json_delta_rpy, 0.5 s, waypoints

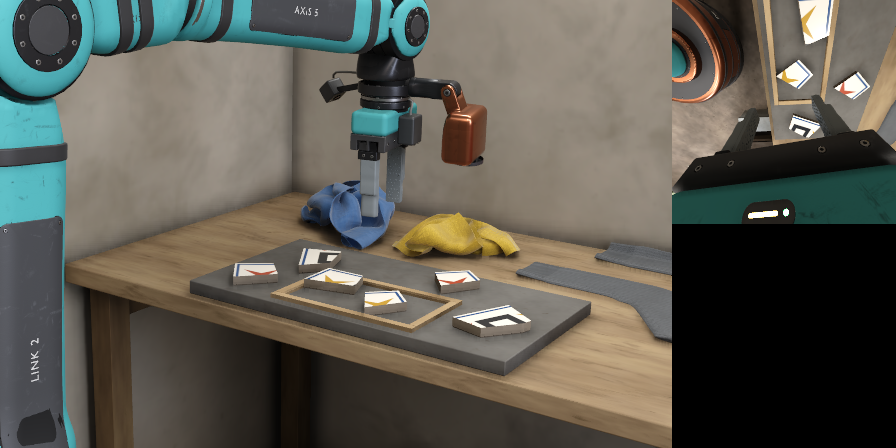R 631 19 178, 0 0 -100, 96 29 0, 74. Camera -461 -848 532, 73 63 -27, 66 -75 2

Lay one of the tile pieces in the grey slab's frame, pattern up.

{"arm": {"position": {"x": 29.3, "y": 17.3, "z": -74.7}, "rotation": {"roll": -0.2, "pitch": 0.0, "yaw": -55.7}}}
